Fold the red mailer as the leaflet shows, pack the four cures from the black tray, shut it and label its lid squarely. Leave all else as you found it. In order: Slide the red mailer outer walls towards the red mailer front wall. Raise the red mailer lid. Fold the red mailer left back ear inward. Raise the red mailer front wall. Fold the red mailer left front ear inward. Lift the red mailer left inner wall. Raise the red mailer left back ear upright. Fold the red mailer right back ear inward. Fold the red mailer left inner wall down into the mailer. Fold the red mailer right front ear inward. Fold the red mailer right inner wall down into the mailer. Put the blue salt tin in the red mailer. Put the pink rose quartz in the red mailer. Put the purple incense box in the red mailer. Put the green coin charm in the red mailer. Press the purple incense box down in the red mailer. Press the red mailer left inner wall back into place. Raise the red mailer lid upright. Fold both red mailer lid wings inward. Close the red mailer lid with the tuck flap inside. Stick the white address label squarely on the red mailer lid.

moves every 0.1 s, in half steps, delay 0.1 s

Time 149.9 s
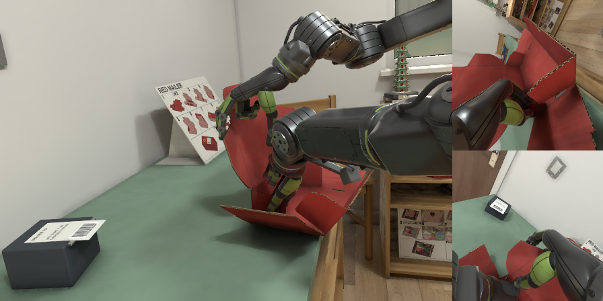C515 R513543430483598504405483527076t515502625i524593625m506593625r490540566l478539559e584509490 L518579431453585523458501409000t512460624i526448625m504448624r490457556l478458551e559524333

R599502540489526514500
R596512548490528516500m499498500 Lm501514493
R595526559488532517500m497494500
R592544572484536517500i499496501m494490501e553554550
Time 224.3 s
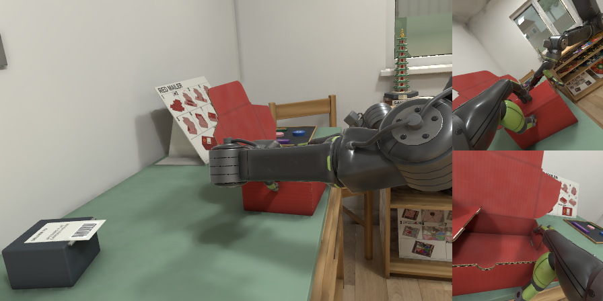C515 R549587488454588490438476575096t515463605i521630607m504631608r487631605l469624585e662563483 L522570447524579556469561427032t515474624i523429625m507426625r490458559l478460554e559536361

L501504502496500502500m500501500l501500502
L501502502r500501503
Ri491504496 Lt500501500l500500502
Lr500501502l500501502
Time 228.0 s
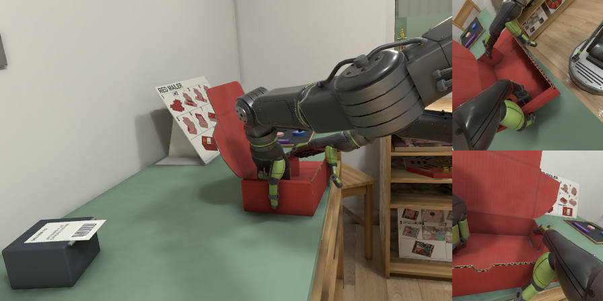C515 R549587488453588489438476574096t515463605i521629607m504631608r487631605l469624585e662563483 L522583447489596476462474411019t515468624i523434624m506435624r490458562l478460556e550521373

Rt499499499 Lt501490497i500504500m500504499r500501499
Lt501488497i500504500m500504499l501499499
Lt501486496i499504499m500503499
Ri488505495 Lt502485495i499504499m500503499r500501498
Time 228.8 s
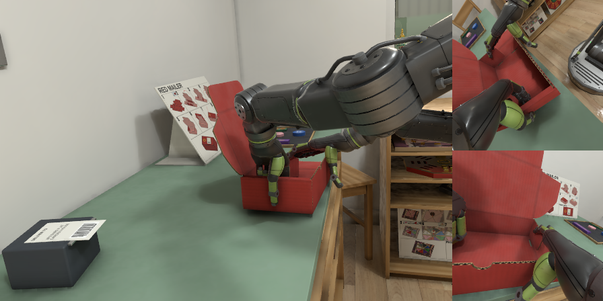C515 R549587488453588489437476574096t515463605i521629607m504631608r487631605l469624585e663563483 L521582447489596475462473412010t515466624i523441623m506442623r490457562l478460554e549521373

Ri488506494 Lt502479492
Lt502478492i500504499m499504498l500499499
Lt503477491i499504499m499505498
Ri488506493 Lt503476490r500501498l500500499
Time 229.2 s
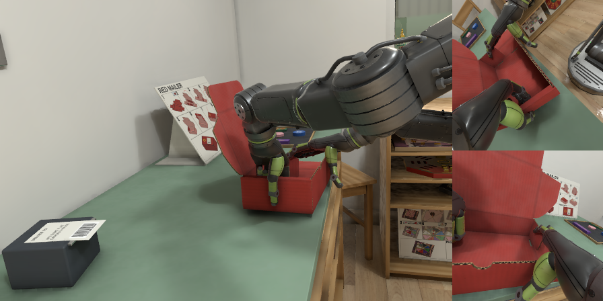C515 R549587488453588489437476574096t515463605i521629608m504631608r487631605l469624585e663563483 L521582446489596475462473412006t515465623i523444623m506444622r490456562l478459554e549521373

Lt503475490i499503499
L501498502t502484494i500502499m500502499r500500499l500500499
L501506502t500497499i501500500m500500499r500501500l501500500
L503510501t500502500i500498500m500498500r500500501l500500501
Rt500499499m506484506 Lt500504500i500496500m500496500l500500501
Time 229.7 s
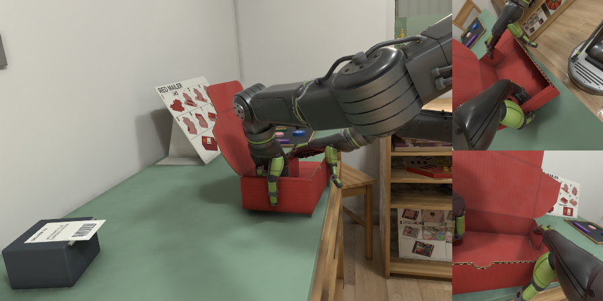C515 R549587488453588489437476574096t515463605i521629607m504631608r487631605l469624585e663563483 L521583447489596476462474411007t515466624i523444623m506444622r490456561l478459553e550521373

L504500498504500498500t500508500i500491501m500491501r500501501l500500501
Ri488506493 L501490497509500496500t500513500i501483502m500484502l500500502
Rm506483507 L500484496514500493500i501482502m501483503
L497480495518498491500t500505500i501492501m501492502r500502501
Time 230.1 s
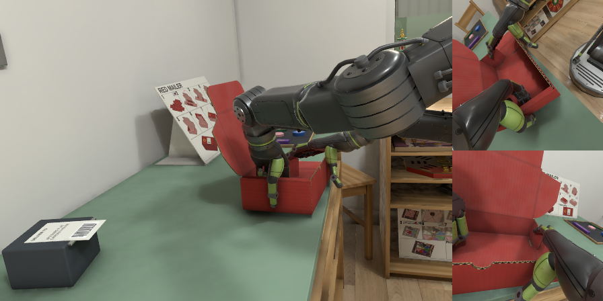C515 R549587488453588489437476574096t515463605i521629607m504631608r487631605l469624585e663563483 L522582448492598482461481410037t515479624i523426625m506427624r489456563l478459556e550522371

L497482493516498492500i500501500m500499501r501505503l500500502
L498490492m500503500r501505503
Ri487506492 Li500502500r501504502
Lm500502500l501502502
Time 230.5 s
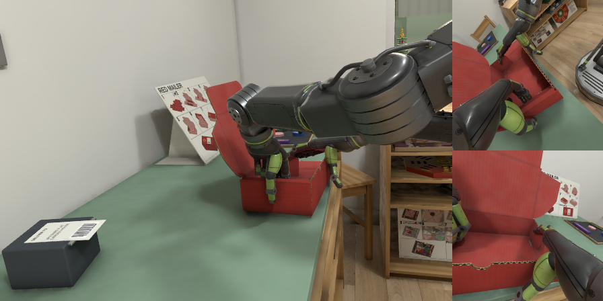C515 R549587488453588489437476574096t515463605i521629607m504631608r487631605l469624585e663563483 L522579447495599490461489409039t515480624i524426625m506426625r490460567l478459557e550522368

Rt501499499i487507492 Lm500502500r500502500
Li500502500
L501502497t500492500i500500501m500501500r500500499
L506504504500500500500t501495500i500502500m500503499r500499498
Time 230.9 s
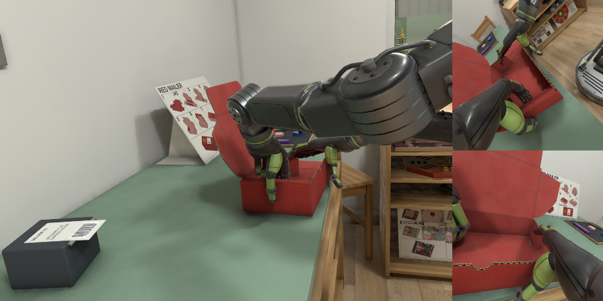C515 R549587488453588489437476574096t515463605i521629607m504631608r487631605l469624585e663563483 L522579447495599490461489409037t515478624i524426626m506426625r490461568l479461559e550522368

L511504508t501495499i500503499m500504499r500499497l500500499
L509506505502502499500t501495499i499506499m500506499l500500498
L504506498504502498500t501492499r500500497
Rt500500499i488508492 L500506496504500498500t501490499i500504500m500502500l500500498
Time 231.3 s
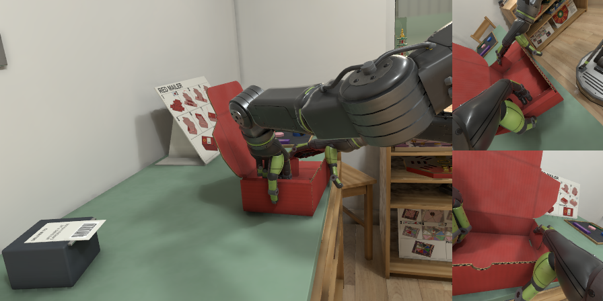C515 R549587488453588489437476574096t515463605i521629607m504631608r487631605l469624585e663563483 L522581448496599491460490409029t515475624i523431625m506431625r490460564l479461558e550523368

L500508496t501489498i500504500m500502500r500499498
Rm506482507 L499510494502500499500t501488497i500505499m500504499r500499498l500499498
Rt500499499 L499512494502500499500t501487497i500505499m500505499r500499498
L500516496t501486497i500505499m500505499r500500498
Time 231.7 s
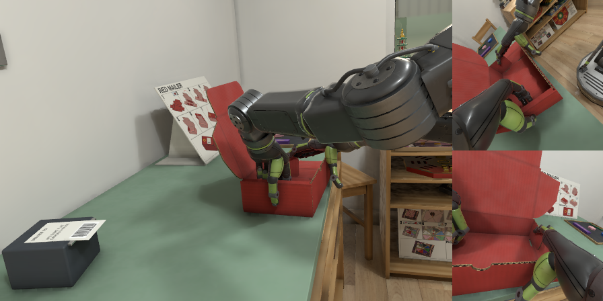C515 R549587488453588489437476574096t514463605i521629607m504631608r487631605l469624585e663563483 L522582448496600492460491409023t515473624i524434625m506435624r490458561l478460555e551524368

L500520496t501485496
Rt501499499 L500522496t501483495i499503499r500501499l500500499
Ri488508491 L501522493t501482495
Lt501481495m500504499
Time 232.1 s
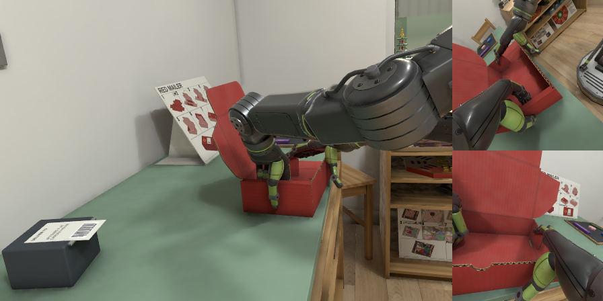C515 R549587488454588489437476574096t515463605i521629607m504631608r487631605l469624585e662563483 L522583448495600492460491409020t515473624i523438624m506438624r490456558l478460554e551524369

Lt501480494i500502500r500502501l501500499
Rm506481507 Lt501479494m500503499r500502501
Lt501478493i500504499r500502500l500499499
Lt501479493l500499499
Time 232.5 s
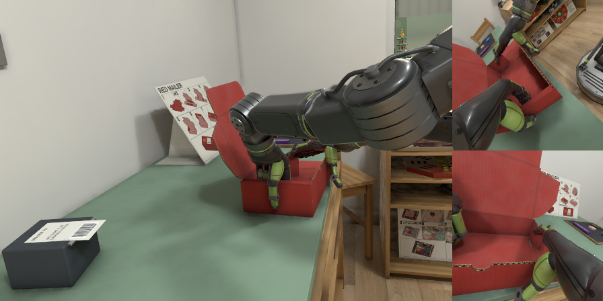C515 R549587488454588489437476574096t515463605i521629607m504631608r487631605l469624585e662563483 L522583448494599492459490409017t515472624i523440624m506440623r490456557l478459553e551524369

Lt502477492r500501500l500499499
Lt502476492m499504498
Ri487509490 L502514495t502475491i499503499
L502510495t502474491
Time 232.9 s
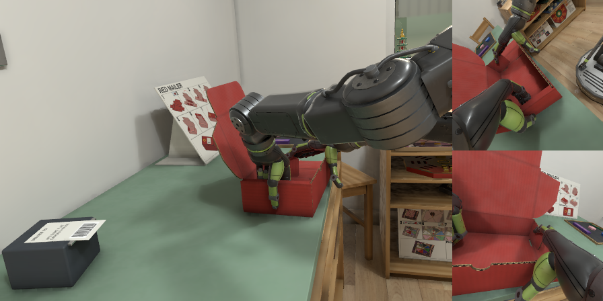C515 R549587488454588489437476574096t515463605i521629607m504631608r487631605l469624585e662563483 L522583448494599491459489409015t515472624i523441623m505443622r490455557l478458552e551524369

L502506495t502473490m500502499r500502499l500500499
L502504495t502472489i500502499
L500502496505496496500t502471489i500503499m500502499r500501499
hold
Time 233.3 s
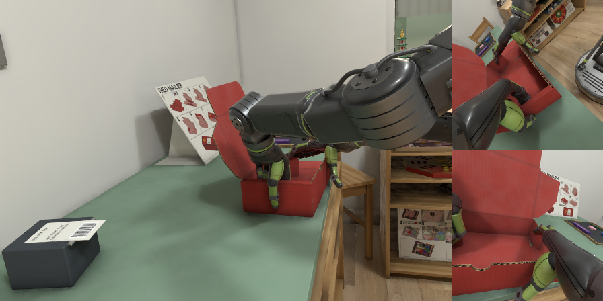C515 R549587488453588489437476574096t515463605i521629607m504631608r487631605l469624585e663563483 L522583447495599491459489409013t515471623i522443623m505443621r490455558l478459552e551524369

L500502496i500502499
hold
Ri488510490m507480507
L501508497i500501500
Rt500500499 L501512497
L500514496
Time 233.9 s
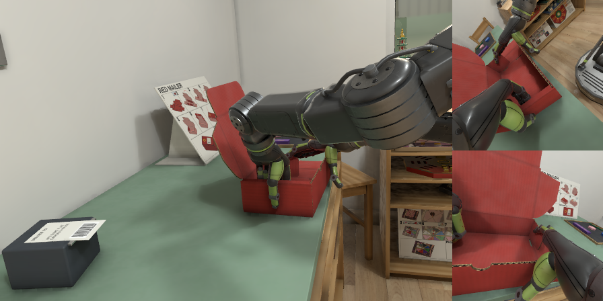C515 R549587488454588489437476574096t515463605i521629607m504631608r487631605l469624585e662563483 L522583447495599491459489409012t515471624i523443622m505444621r490455558l478459552e551524369

Ri488510489 L500516496
L502518495
Rt501499499
L502516495m500500501
Lm500501500
Rt501499499
Li500499500
Rm506479507 Lt501482494r500501500
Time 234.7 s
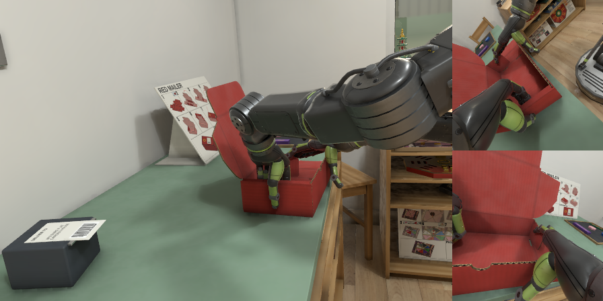C515 R549587488454588489437476574096t515463605i521629607m504631608r487631605l469624585e662563483 L522583447494599491459489409012t515471624i523443622m505445621r489455558l478459552e551524369

Rt500499499 Lt500497499i500501500m500501500r500500501
Lt500502500i500499500m500498500r500500501
Lt500503500i500496500m500496500r500500501
Ri487510488 Lt500503500i500495501m500494501r500500499
hold
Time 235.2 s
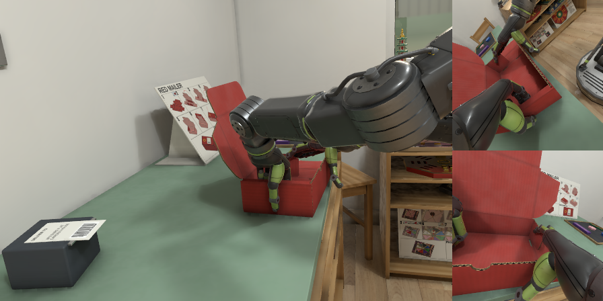C515 R549587488453588489437476574096t515463605i521629607m504631608r487631605l469624585e663563483 L523585448496600492460491409020t515476624i523440623m505441621r489454558l478458551e551525369

Lt500501500i500499500
hold
Ri488511489m507479507 L499500494500498500500i500501500
L500494496495498503500r500501500
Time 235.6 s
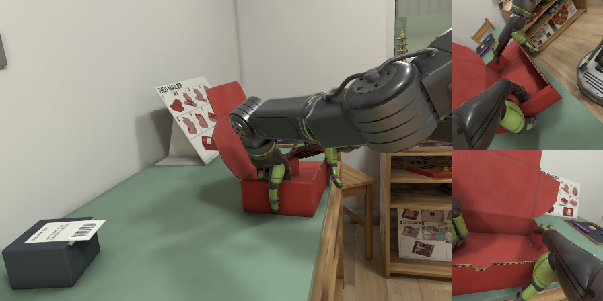C515 R549588488454588489437476574096t515463605i521629607m504631607r487631605l469624585e663563483 L523585448496600492460491409023t515477624i523439623m505439622r489454558l478458551e551525369

L503486496489498505500
L504480498487498506500
L504480500489498505500i500501499
hold
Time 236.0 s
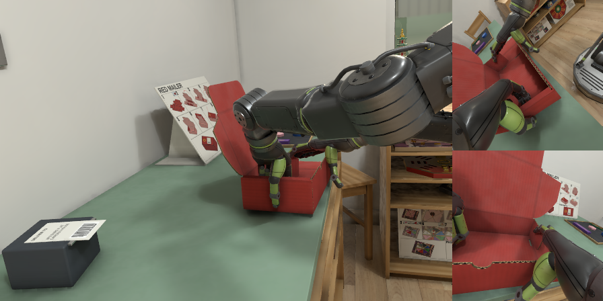C515 R549587488453588489437476574096t515463605i521630607m504631608r487631605l469624585e663563483 L523581448492598483461481410023t515477624i523438623m505438622r489455558l478458551e550522370

hold
hold
Li500502500
Lt500504500i500497500m500495500r500501501l500501501
L502502499t500506501i501490502m500488502r500502503l500500503
